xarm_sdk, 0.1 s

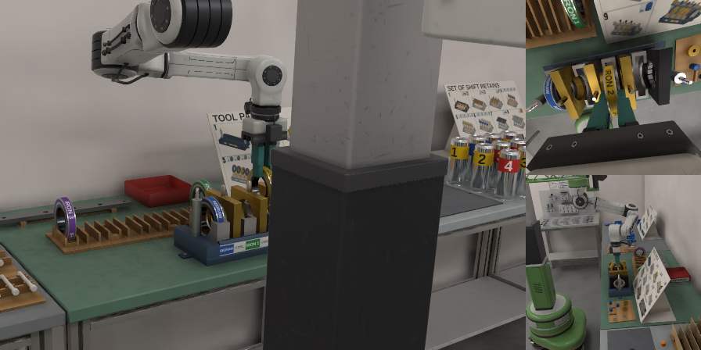R 561 -331 173, 1 0 -100, -1 -100 0, 18. Base. Camera -713 606 584, 78 -57 -26, -58 -81 5
arm.set_servo_cartesian([560.7, -331.1, 173.1, 179.8, -0.3, -0.4])
arm.set_gripper_position(162)
base.move(0.0, 0.0, 0.0)

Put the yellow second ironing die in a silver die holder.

arm.set_servo_cartesian([560.6, -330.6, 173.0, 179.8, -0.4, -0.4])
arm.set_gripper_position(0)
base.move(0.0, 0.1, 0.0)
